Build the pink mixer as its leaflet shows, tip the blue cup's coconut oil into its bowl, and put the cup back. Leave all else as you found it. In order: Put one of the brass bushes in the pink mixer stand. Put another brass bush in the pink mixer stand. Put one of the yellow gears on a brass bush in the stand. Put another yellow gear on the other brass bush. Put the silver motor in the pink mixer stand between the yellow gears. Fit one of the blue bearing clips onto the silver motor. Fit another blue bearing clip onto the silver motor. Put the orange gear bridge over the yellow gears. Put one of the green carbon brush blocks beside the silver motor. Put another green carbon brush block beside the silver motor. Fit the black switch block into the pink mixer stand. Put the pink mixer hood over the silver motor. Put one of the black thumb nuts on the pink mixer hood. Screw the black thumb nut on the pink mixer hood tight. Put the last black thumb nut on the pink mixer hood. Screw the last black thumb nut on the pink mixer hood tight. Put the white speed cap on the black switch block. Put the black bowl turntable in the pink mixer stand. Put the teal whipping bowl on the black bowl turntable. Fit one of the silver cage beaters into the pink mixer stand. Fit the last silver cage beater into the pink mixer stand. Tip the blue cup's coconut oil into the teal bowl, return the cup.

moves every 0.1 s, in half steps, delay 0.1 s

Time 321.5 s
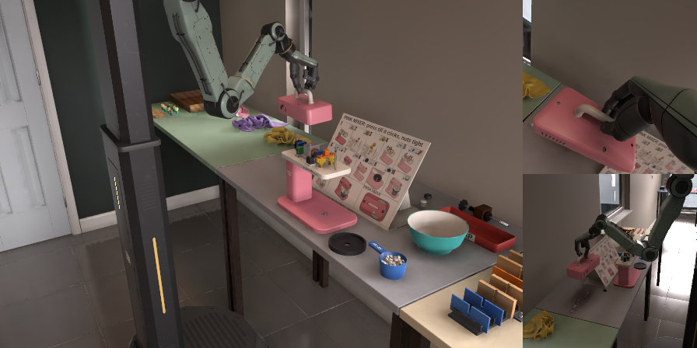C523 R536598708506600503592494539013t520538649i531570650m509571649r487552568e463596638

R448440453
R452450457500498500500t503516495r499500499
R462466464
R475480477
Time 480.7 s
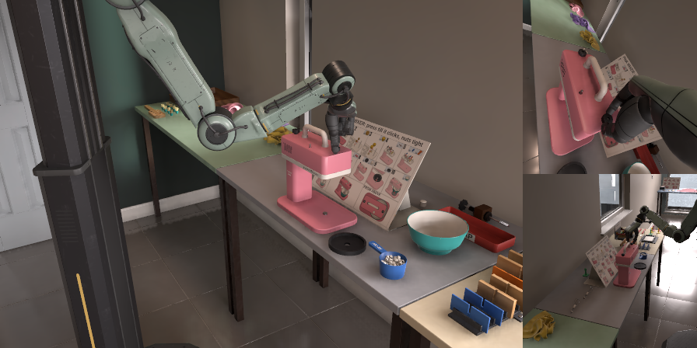C523 R552619588499600500534500594009t518537648i521575650m508554576r486552567e467592551

R500498500498512499500
R500498500498512499500
R498498499500512500500
R498498499500514500500
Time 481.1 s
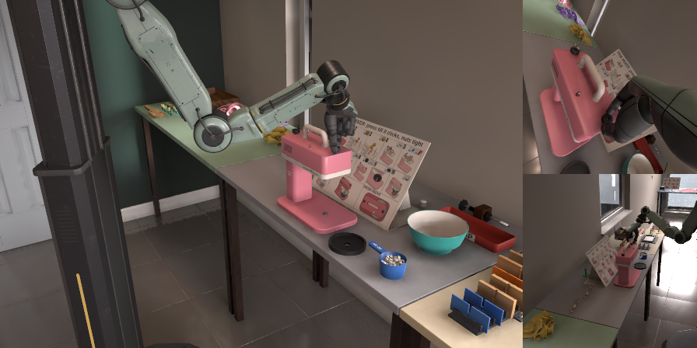C523 R552619588500600500542500591009t518537648i521575650m508554576r486552567e464593551

R501500498500522500500
R500498500500532500500t506517495
R498498499498536499500
R498500499500536497500
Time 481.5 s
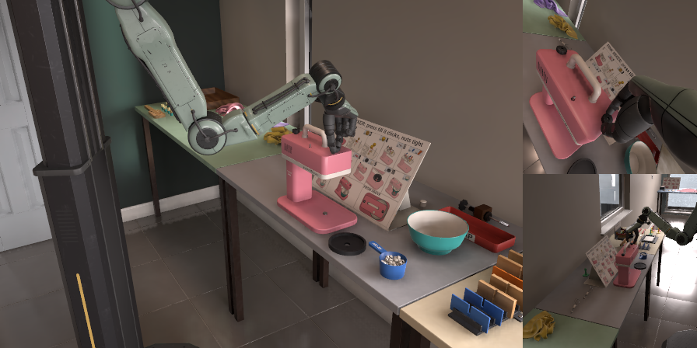C523 R552619588499600500561501579009t518537648i521575650m508554576r486552567e459595551

R498500499501536498500
R500498500500536500500
R500498500500536500500
R498498499498536499500
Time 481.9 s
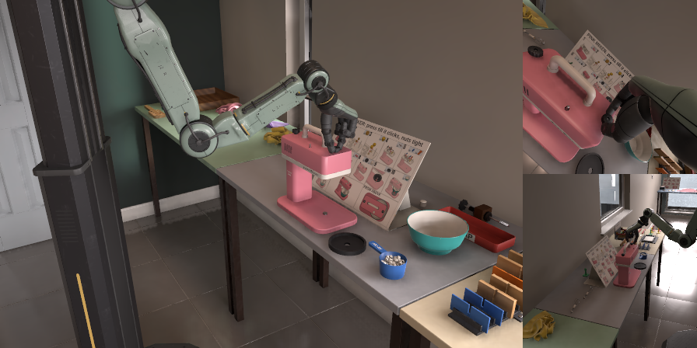C523 R552619588500600500580500559009t518537648i521575650m508554576r486552567e454597552

R498498499498536499500
R500500500500496500500
Rt508517495i502483494
hold
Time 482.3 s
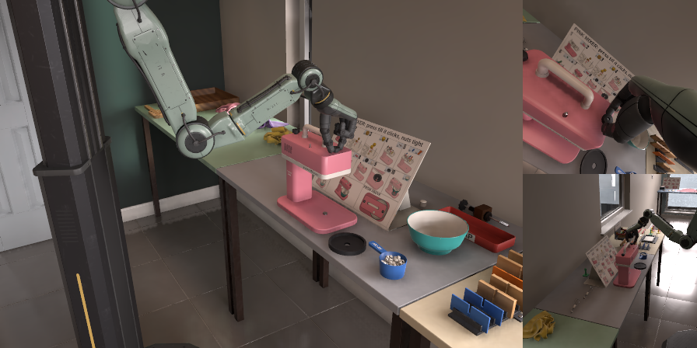C523 R552619588500600500583500555009t518537648i521575650m508554576r486552567e453597553

hold
R498498499500500500500
R498498499500502500500
R500500500500514500500
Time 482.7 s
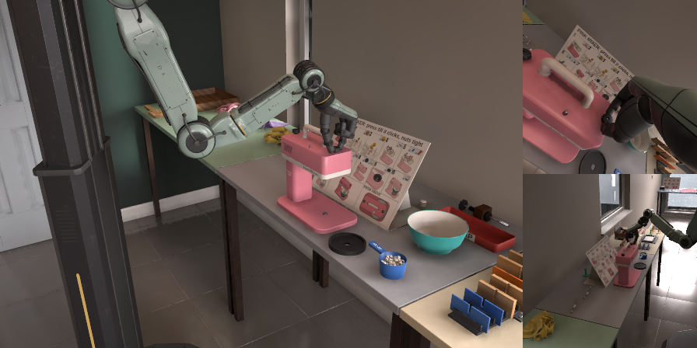C523 R552619588500600500583500555009t519537648i521575649m508554576r486552567e453597553

R498498499500530500500
R498498499500536500500
R500500500500536500500t508518495i502483495
R500498500500524500500
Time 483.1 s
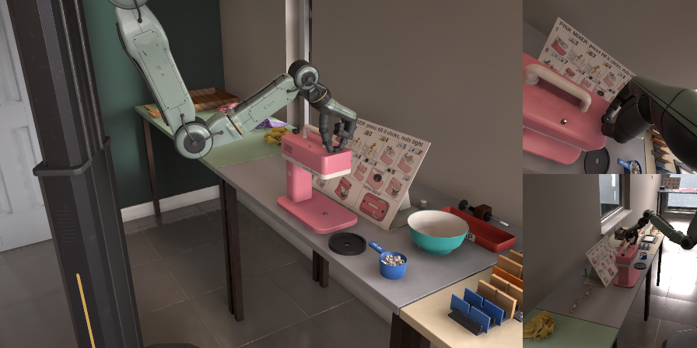C523 R552619588499600501594500534009t517536648i521575649m508554576r486552567e450598554

hold
R500500497498502499500
hold
Rt506514496i502487496
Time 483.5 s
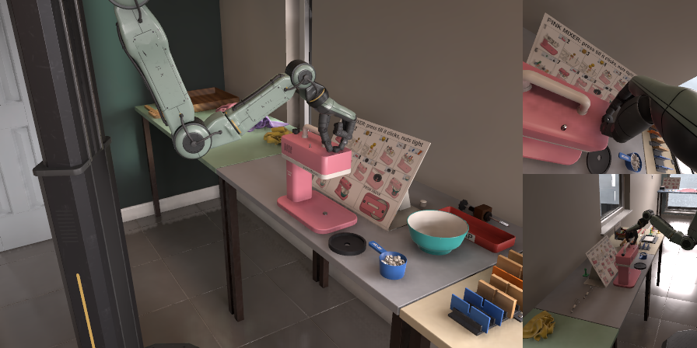C523 R552619588500600500595500531009t520537648i521575650m508554575r486552567e449598554

Rt502505499i501495499
Rt500499500i499500500
Ri500501500
Rt500499500i499501500
hold
Rt500498500i499502500
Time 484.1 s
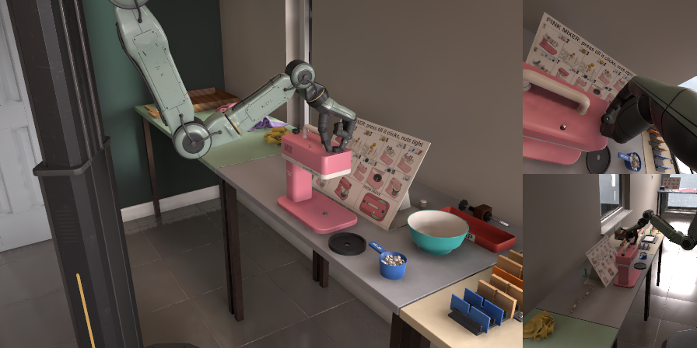C523 R552619588500600500595500530012t520535648i521578650m508554576r486552567e449598554

R500500500t500495500i499504500
Rt500496500i500504499
Ri500502500m500499505r500498504
Rt500499500i500501500m500498509r500497508
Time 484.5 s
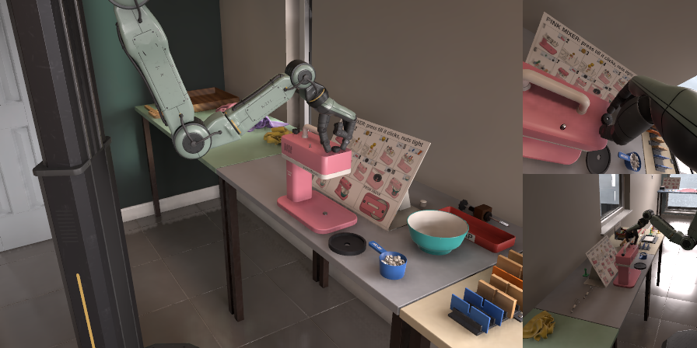C523 R552619588500600500595500530018t520531648i520582650m508554577r486552568e449598554

Rm500498509r500497509
Rm500500506r500499507
Rm500501505r500500505
Rm500500503r500500503
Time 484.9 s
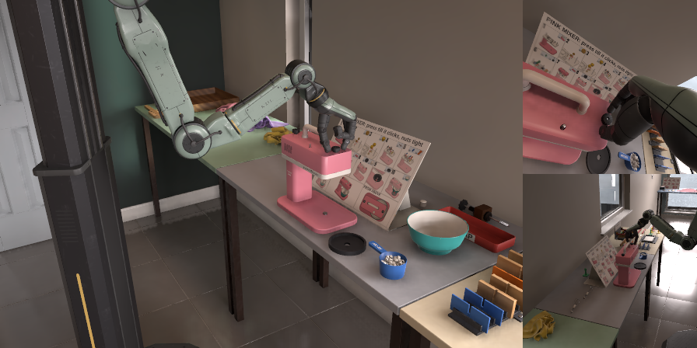C523 R552619588500600500595500530018t519530648i520582650m508552586r486549578e449598554

R500498500m500500503
R500482500
R500462500502500501500i500499500
R504448498506498505500t500501500
